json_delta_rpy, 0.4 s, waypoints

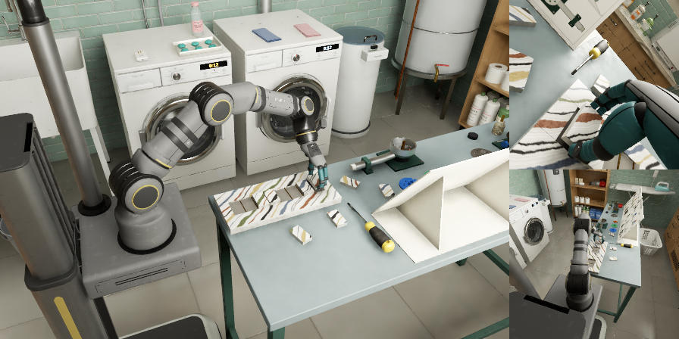R 566 34 48, 0 0 -100, 2 -100 0, 52, tips 13 7 105, 18 71 105, 4 72 106. Base. Camera 58 -805 823, 28 74 -61, 94 -35 -1

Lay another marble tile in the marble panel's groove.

{"arm": {"position": {"x": -0.6, "y": -0.9, "z": -4.2}, "rotation": {"roll": 1.5, "pitch": -1.3, "yaw": 0.7}, "grip": 0.45, "thumb": {"thumb_x": 0.9, "thumb_y": 11.5, "thumb_z": -0.9}, "index": {"index_x": -0.2, "index_y": -7.5, "index_z": -0.2}, "middle": {"middle_x": 0.2, "middle_y": -4.8, "middle_z": -1.0}}}
